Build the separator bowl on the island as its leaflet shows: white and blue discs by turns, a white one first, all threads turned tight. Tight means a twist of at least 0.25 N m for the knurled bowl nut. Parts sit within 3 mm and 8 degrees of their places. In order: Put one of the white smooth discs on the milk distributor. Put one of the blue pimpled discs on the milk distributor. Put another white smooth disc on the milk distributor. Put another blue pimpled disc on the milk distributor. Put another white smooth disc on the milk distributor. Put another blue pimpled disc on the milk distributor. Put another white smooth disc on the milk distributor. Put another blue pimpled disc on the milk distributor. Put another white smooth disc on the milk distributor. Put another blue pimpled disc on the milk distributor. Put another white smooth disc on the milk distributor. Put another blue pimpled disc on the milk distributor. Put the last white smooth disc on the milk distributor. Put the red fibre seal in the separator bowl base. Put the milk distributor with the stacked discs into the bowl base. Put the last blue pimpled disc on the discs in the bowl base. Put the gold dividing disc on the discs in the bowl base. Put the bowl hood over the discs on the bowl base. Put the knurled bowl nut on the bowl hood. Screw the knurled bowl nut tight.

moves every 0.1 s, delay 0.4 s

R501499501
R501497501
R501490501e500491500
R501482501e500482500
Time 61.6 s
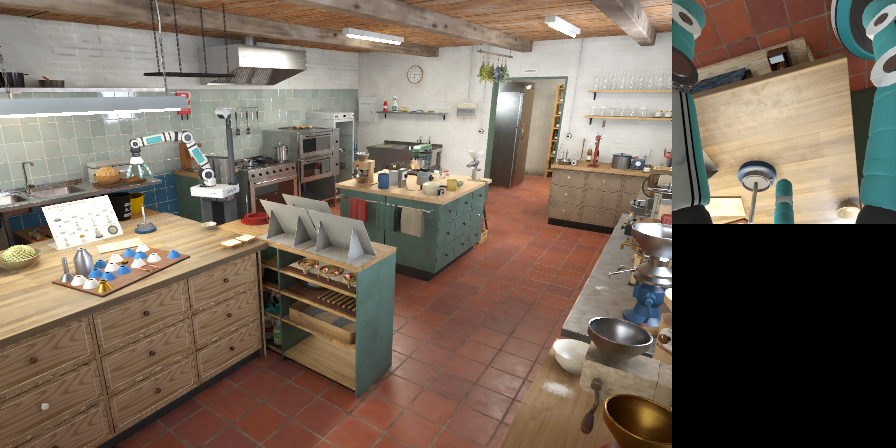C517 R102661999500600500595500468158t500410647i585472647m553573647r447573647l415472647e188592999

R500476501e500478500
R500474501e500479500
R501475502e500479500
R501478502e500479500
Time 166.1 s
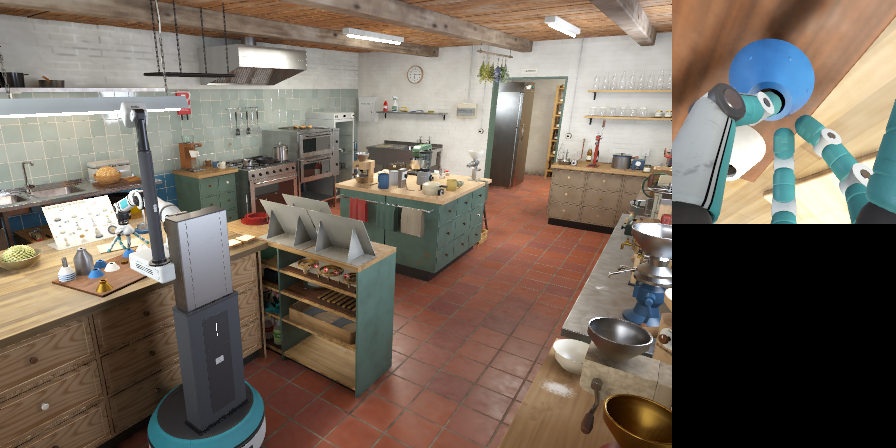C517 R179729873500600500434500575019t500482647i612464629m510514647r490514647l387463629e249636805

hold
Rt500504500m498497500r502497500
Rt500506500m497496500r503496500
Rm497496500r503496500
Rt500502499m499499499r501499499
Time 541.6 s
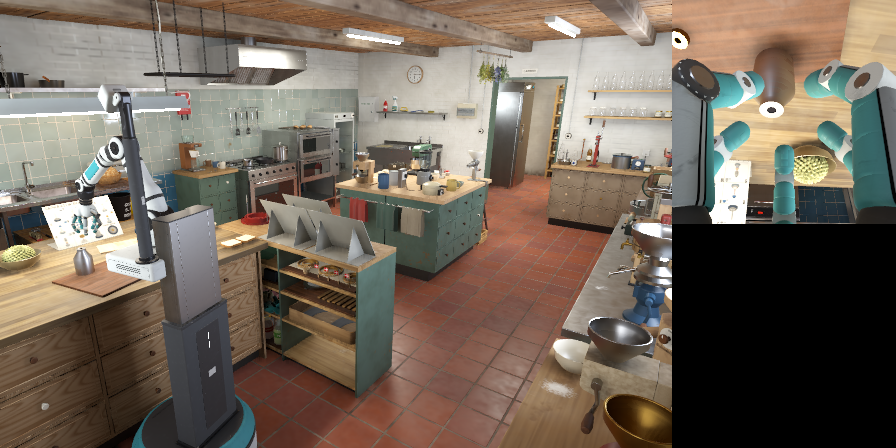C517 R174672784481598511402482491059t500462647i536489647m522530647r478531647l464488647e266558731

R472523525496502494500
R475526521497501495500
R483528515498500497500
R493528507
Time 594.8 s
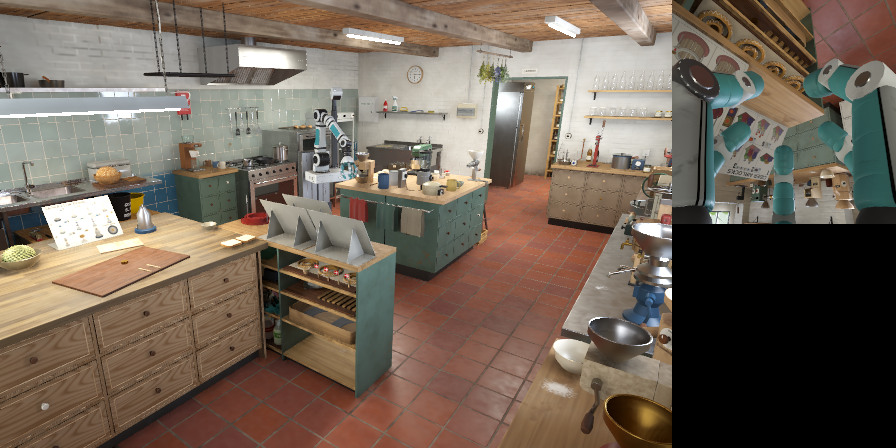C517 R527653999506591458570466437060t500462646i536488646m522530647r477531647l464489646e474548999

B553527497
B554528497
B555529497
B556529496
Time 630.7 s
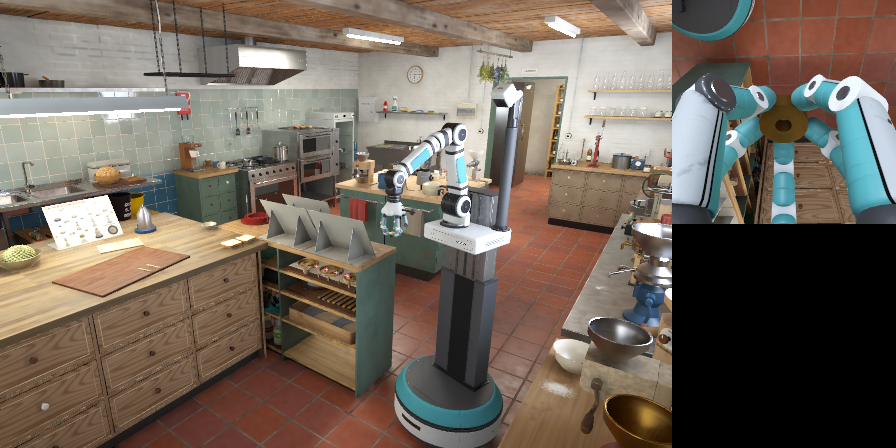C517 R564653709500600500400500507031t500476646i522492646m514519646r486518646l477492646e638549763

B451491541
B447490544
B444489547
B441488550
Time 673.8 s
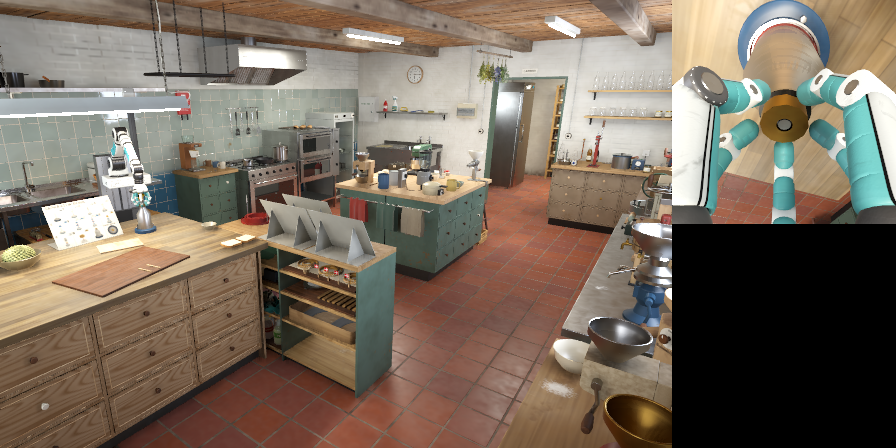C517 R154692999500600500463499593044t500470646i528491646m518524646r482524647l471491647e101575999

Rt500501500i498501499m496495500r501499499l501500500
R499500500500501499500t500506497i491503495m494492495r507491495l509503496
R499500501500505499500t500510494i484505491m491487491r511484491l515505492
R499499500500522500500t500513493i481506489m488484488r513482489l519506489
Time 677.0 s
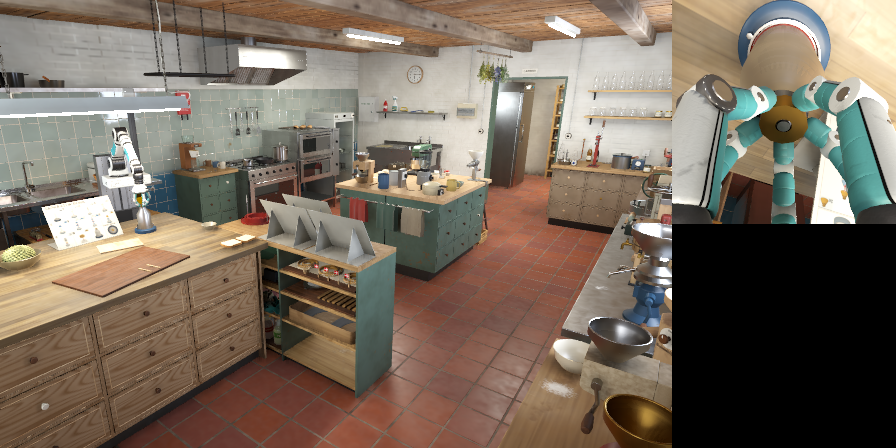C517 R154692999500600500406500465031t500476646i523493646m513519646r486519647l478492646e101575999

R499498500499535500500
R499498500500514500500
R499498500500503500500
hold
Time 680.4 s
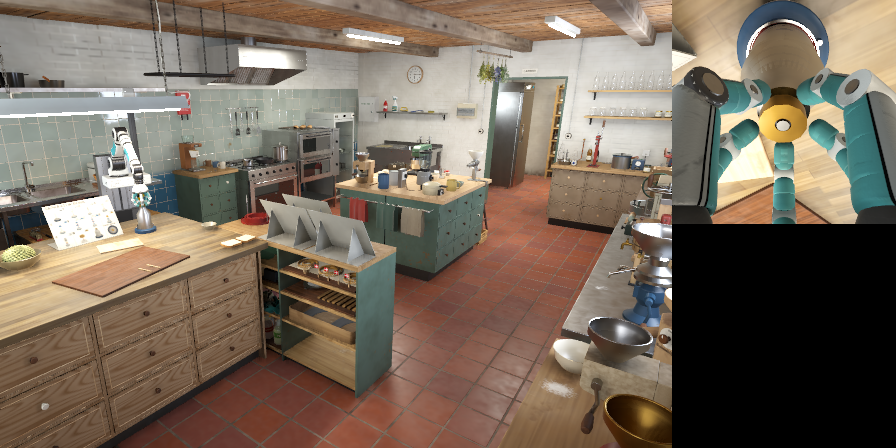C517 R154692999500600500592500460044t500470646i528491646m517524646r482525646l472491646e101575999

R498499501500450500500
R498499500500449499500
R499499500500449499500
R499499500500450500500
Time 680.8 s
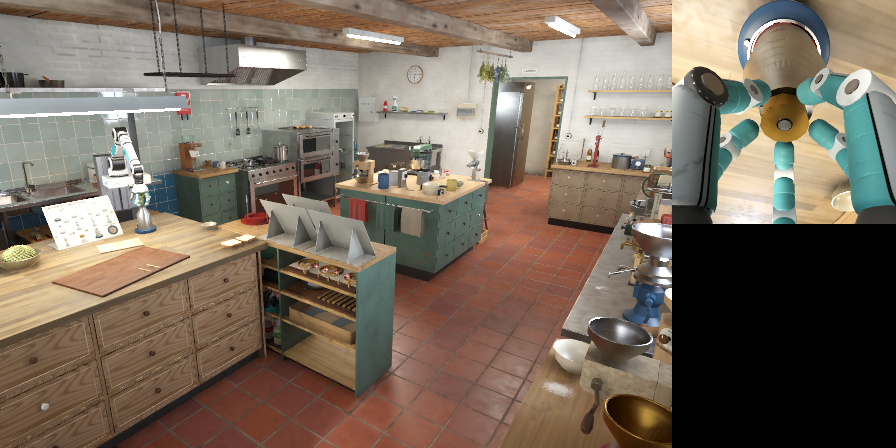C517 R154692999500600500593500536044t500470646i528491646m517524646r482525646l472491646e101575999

R499499501500450500500
R499499501500450500500
R498499500500456500500
R498499500500475500500
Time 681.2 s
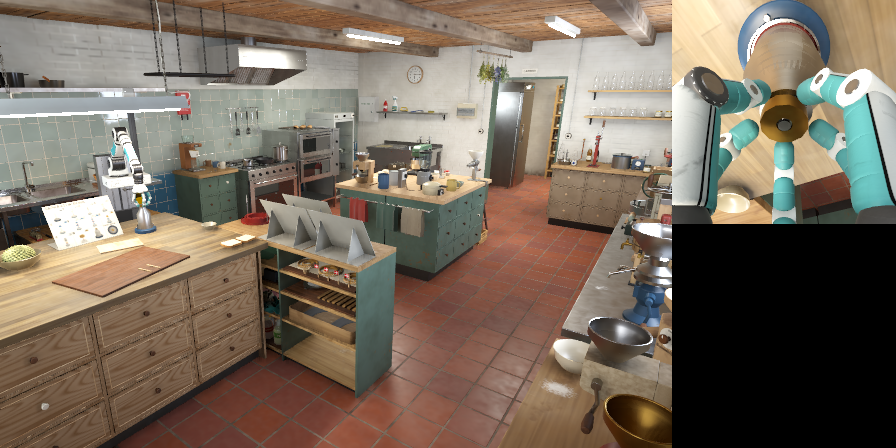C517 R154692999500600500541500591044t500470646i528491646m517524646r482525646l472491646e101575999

hold
hold
Rl501500500
Rt500504500i497501500m498498500r502497500l504501500
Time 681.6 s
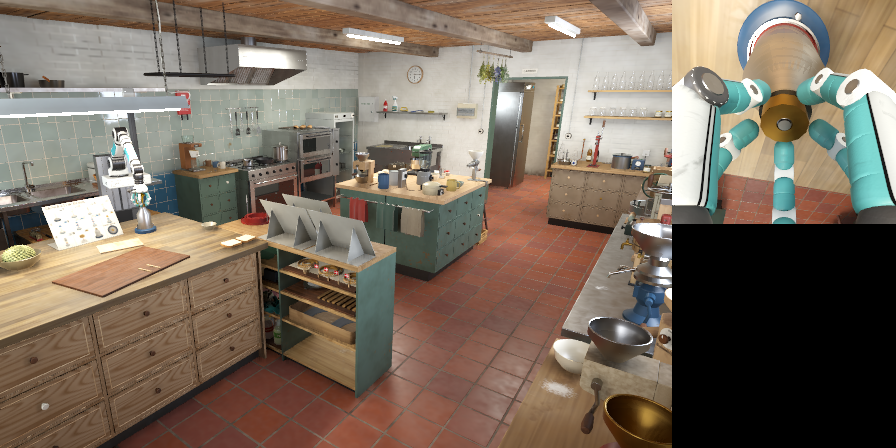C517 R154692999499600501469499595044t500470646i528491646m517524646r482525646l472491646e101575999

R499499500500501499500m498497500r503496500
Rt500504500i496501500l505502500
R498499501500501500500t500504500i496501500m498497500r503496500l505502500
Rt500504500i496501500m498497500r503496500l505502500
R499499501500501500500t500499500i499501500m498497500r499500500l500500499
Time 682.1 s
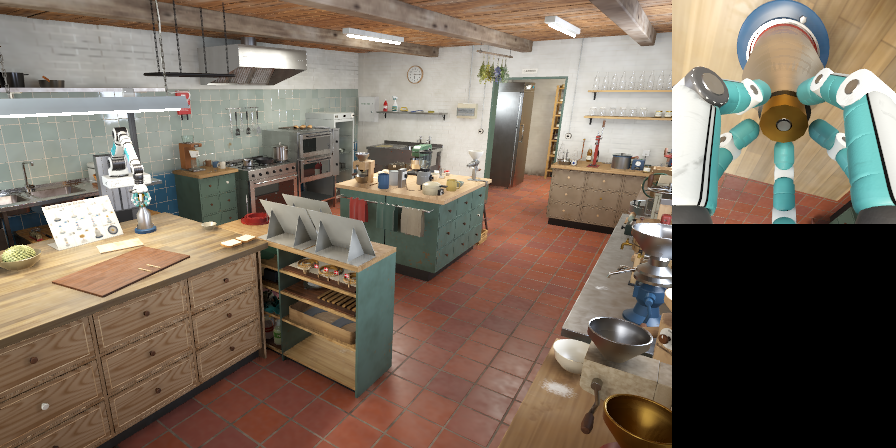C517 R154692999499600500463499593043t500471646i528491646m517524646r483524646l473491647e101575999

R498499500500505500500t500503498i495502498m497497498r503495497l506502497
R498500500500522500500t500510496i487505494m492490494r508488493l514505493
R499499500500540500500t500512494i485505492m491488492r510486491l518506491
R499499500500548500500t500512495i485505492m490488492r510486492l518505491
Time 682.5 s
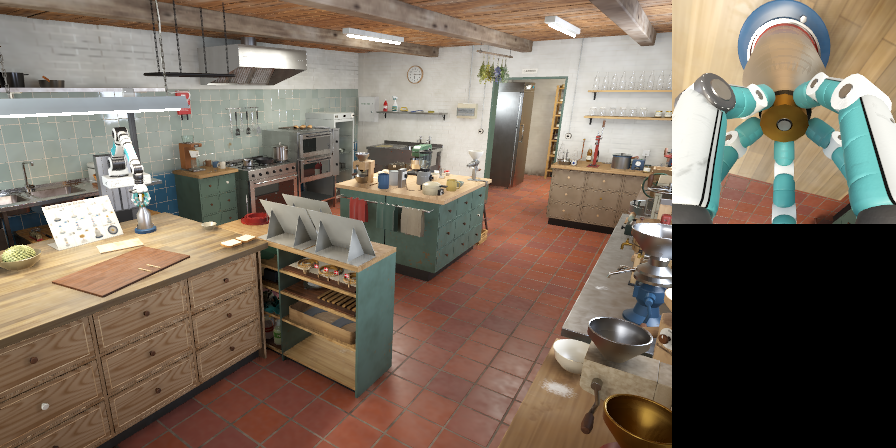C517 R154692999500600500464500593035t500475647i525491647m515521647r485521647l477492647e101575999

R498499501500550500500t500514493i481506490m488485490r512483490l520506489
R498499501500551500500t500515492i479507488m486483488r512481488l522506487
R498499501500551500500
R498498501500551500500
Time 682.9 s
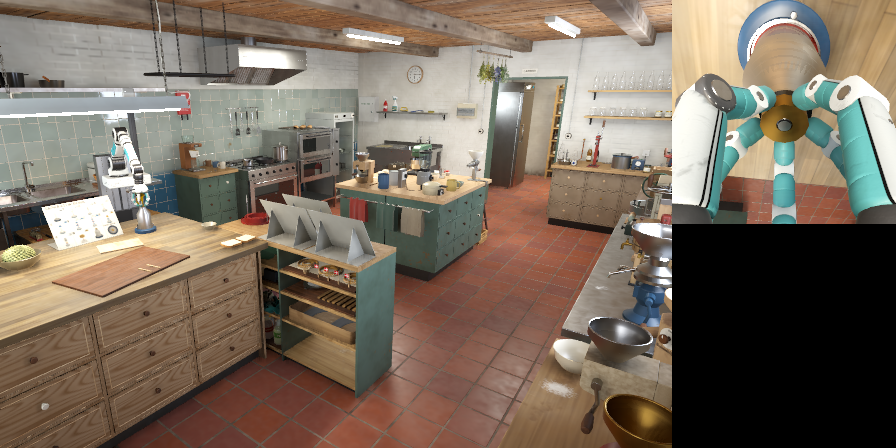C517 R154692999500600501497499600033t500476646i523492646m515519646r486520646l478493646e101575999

R499498501500550500500i480506489m487484489l522506488
R499498501500550500500
R499498501500551500500
R499498501500551500500
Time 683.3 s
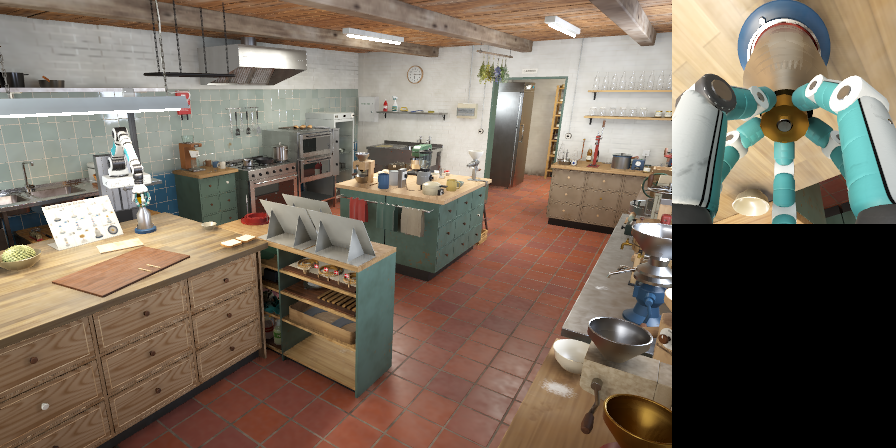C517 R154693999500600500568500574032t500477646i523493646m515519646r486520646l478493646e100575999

R499498500500551500500
R499498500500550500500
R499498500500550500500
R499498500500551500500
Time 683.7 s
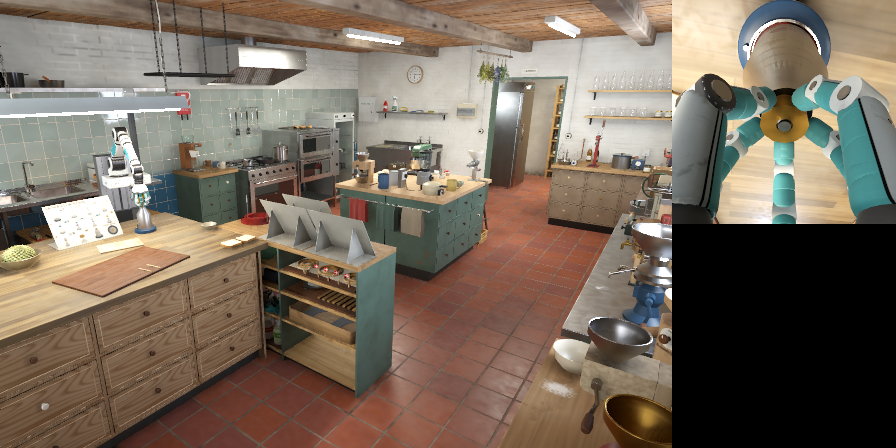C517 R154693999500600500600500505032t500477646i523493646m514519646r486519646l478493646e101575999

R499498500500551499500
R499498500500551499500
R499498500500551500500
R499498500500550500500m486485489r513482489
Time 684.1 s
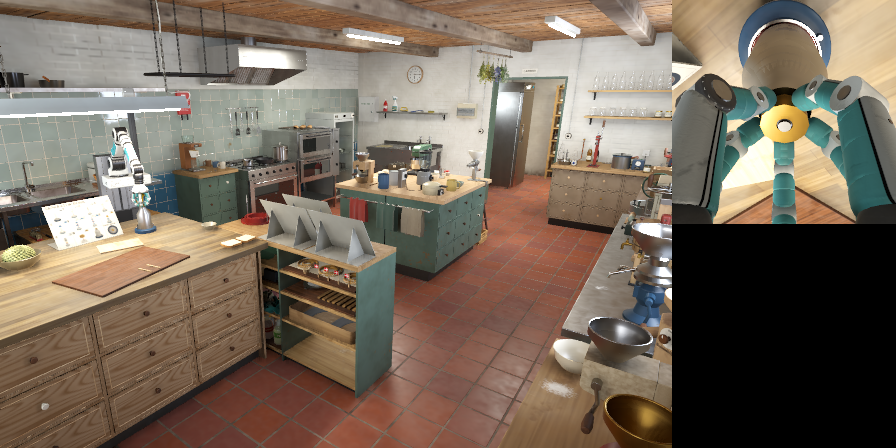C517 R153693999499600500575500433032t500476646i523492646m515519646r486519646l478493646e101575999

R499498500500550500500
R499498500500551500500i479505489
R499498500500551500500
R499498500500550500500
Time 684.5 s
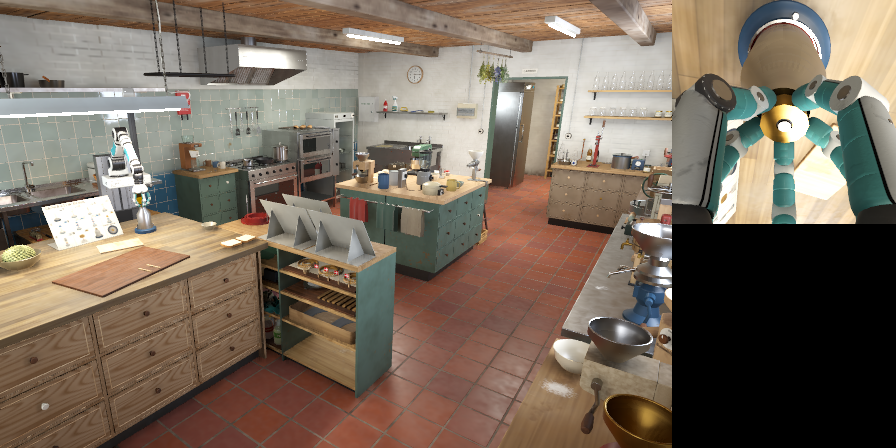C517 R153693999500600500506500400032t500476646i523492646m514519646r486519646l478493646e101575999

R499499500499550500500
R499499500499551500500
R499498500500551499500
R498498500500551499500
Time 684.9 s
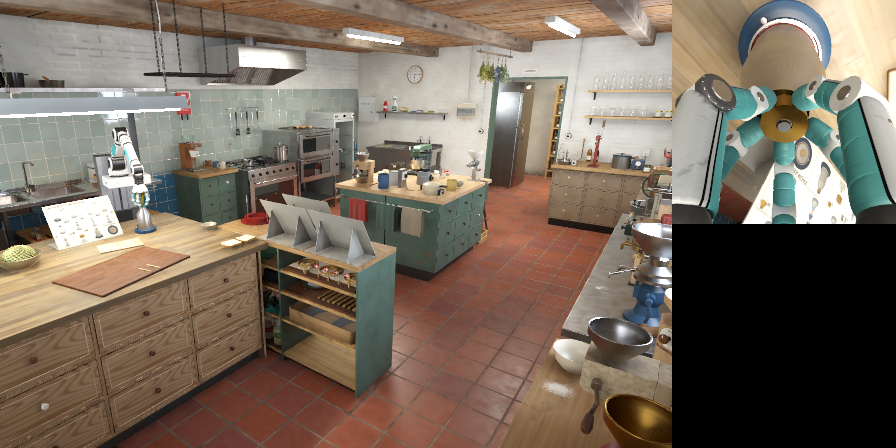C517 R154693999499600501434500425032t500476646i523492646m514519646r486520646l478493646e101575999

R498498500500550500500
R499498500500550500500
R499498500500535500500
R498498500500514500500
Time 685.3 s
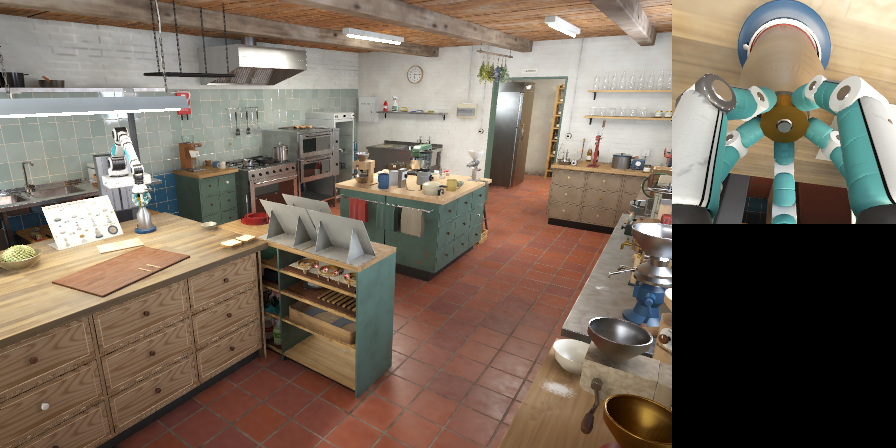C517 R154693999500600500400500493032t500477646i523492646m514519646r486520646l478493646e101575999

Rt500512494i483503491m488488492r511485491l518505491
Rt500510495i485503492m489489493r509487492l516504492
R499498500499500500500t500509496i487502493m491491494r508488493l514504493
Rt500504498i494501497m496496497r504495497l507502497
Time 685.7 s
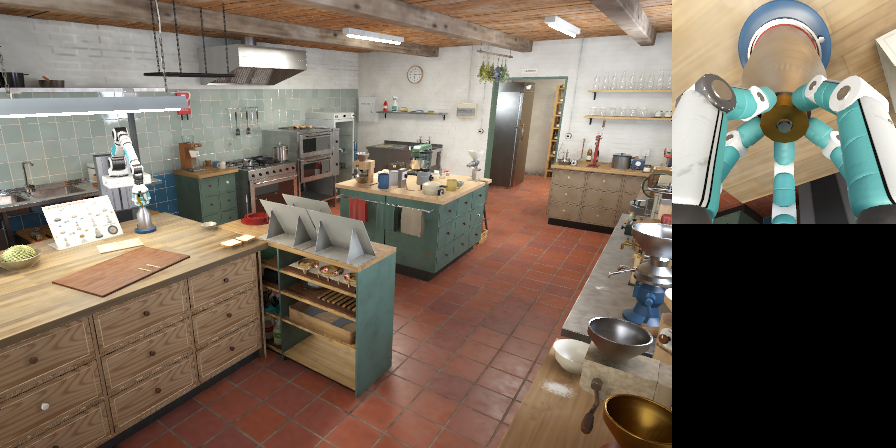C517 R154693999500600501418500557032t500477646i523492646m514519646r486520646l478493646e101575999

R498498501500501500500t500501500i499500500m500499500r501500500l501500500
Rt500499500i501500500m500500499r500501500l499500500
Rm500501500
R498499501500501500500t500499499r499500499l500500499
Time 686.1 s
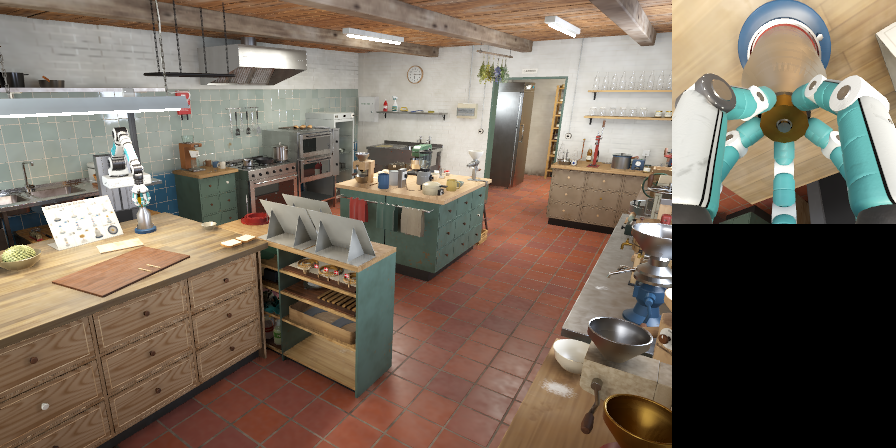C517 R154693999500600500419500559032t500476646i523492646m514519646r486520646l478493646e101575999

Rt500499499i501500499m501501499r499501499l499499499
R498499500500485500500t500497500i503499500m502503500r498502500l497499500
R499499500500463500500t500497500i503499500l497499500
R499500501500452500500t500499500i502499500m500501500l498500500
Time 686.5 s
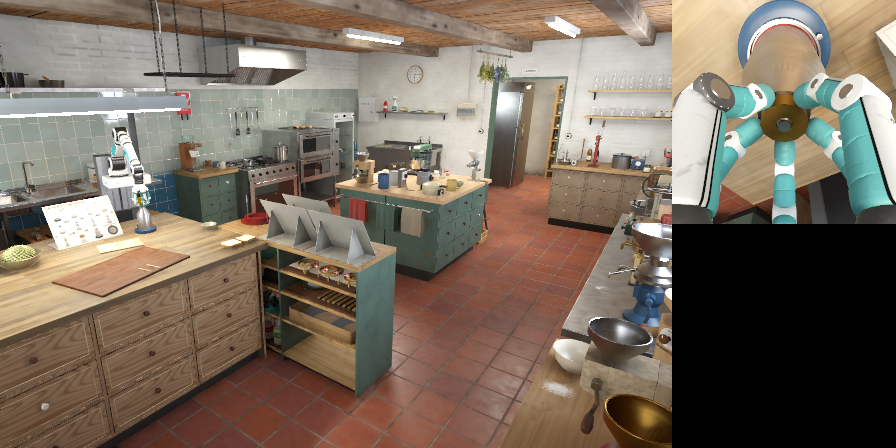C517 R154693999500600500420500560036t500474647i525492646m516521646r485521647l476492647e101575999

R499500501500450500500m500501500r499501500l498499500
R498499500500450500500t500499500r499501500
R498499500500451499500i501500501m501501501
R498499500500451499500
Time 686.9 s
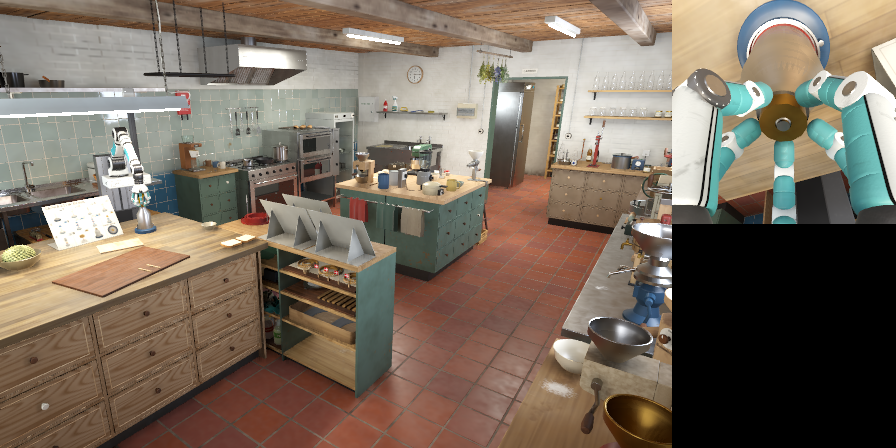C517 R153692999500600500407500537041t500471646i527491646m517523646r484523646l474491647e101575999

R499499501500451500500
R499499501500451500500
R499499500500451500500
R498499500500451500500
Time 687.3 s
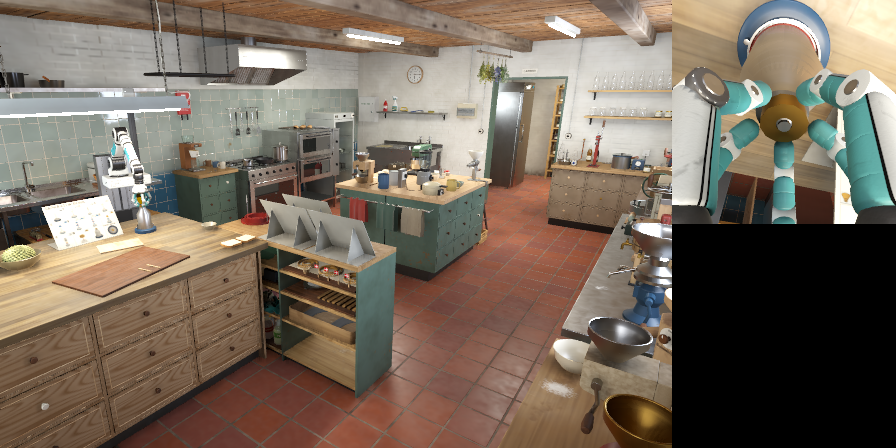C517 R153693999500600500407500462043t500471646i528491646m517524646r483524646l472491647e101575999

R498499500500451500500
R499499500500451500500
R499499501500451500500
R499499501500451500500
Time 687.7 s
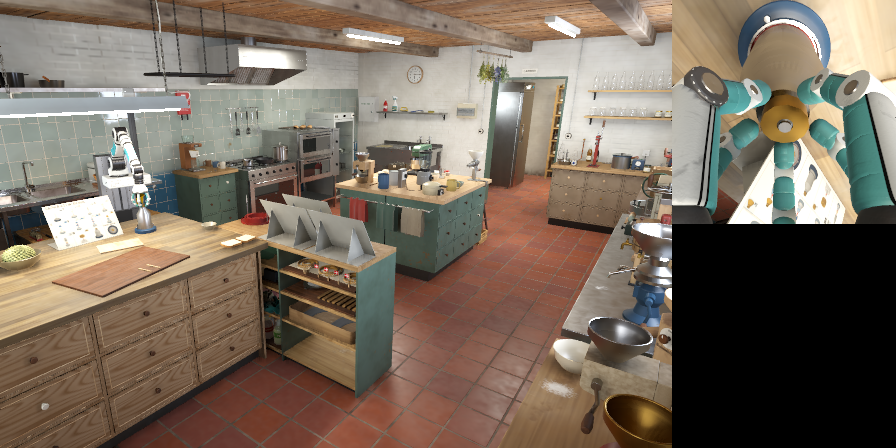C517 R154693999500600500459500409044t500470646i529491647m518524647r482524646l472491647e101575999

R499499500500451500500
R498499500500451500500
R498499500500451500500
R499499501500451500500
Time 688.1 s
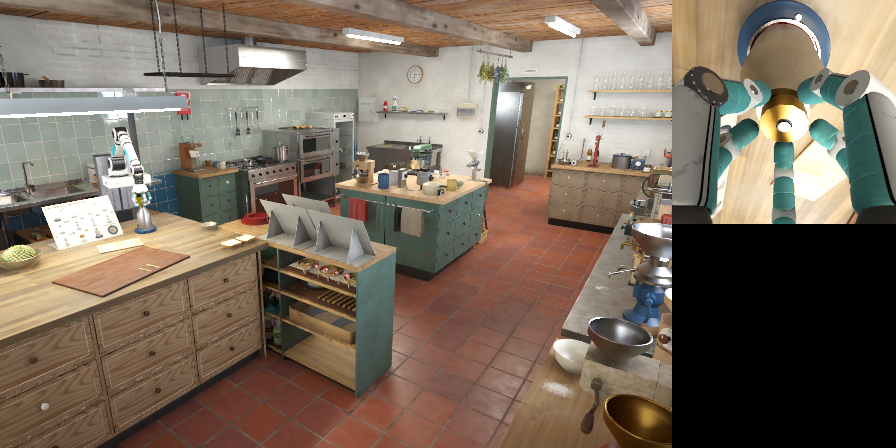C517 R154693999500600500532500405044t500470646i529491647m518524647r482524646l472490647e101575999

R499499501500450500500
R499499500500450500500
R498499500500452500500
R498499501500466500500
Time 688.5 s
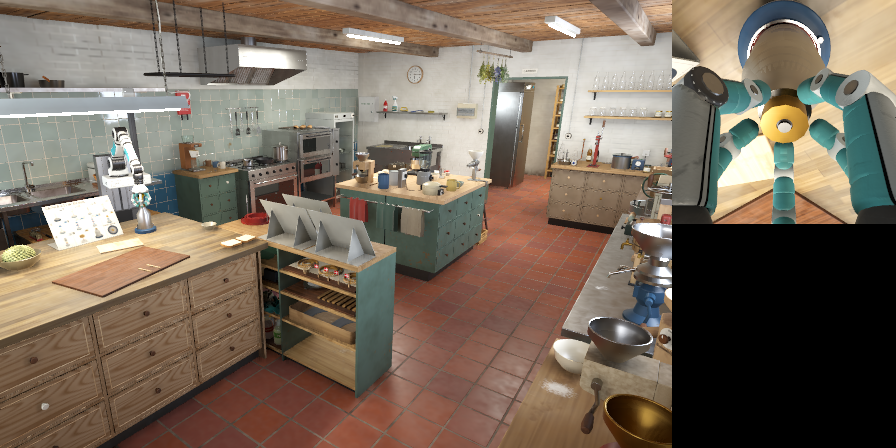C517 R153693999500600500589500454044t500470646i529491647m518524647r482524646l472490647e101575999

R499499501500486500500
R499499500
hold
Ri499500500l501501500
